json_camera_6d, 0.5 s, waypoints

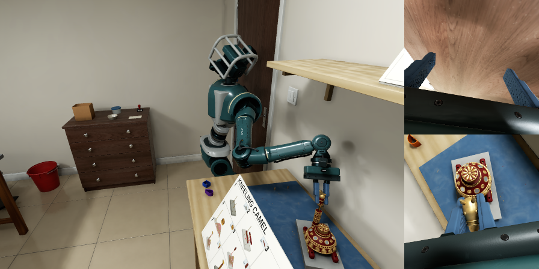R 431 239 792, -9 98 -17, -98 -5 20, 18. L 252 -455 1784, 79 35 51, 37 40 -84, 110. Base. Camera 733, -3 -91 -41
{"right": {"position": [0.431, 0.239, 0.792], "rotation": [-0.189, -0.181, -0.965, -0.978, -0.050, 0.201], "gripper": 0.018}, "left": {"position": [0.252, -0.455, 1.784], "rotation": [0.495, -0.850, -0.182, 0.370, 0.395, -0.841], "gripper": 0.110}, "base": [0.000, 0.000, 0.000]}

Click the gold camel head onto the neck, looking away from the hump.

{"right": {"position": [0.432, 0.250, 0.796], "rotation": [-0.188, -0.185, -0.965, -0.979, -0.044, 0.200], "gripper": 0.000}, "left": {"position": [0.252, -0.455, 1.784], "rotation": [0.495, -0.850, -0.182, 0.370, 0.395, -0.841], "gripper": 0.110}, "base": [0.000, 0.000, 0.000]}
